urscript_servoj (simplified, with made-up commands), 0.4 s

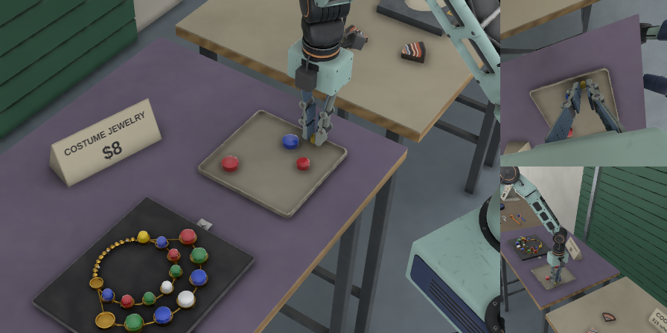R joints -36 35 -33 115 30 38 54, 462 67 42, 0 0 -100, -94 -34 0, 14. Torso joints 378. Base. Camera -402 746 1041, 60 -38 -71, -53 -85 0
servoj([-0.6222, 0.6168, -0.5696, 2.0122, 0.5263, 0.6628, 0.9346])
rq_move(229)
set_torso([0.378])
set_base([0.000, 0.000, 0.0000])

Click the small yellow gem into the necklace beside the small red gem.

servoj([-0.8221, 0.5566, -0.6196, 1.9852, 0.4685, 0.7447, 1.0654])
rq_move(255)
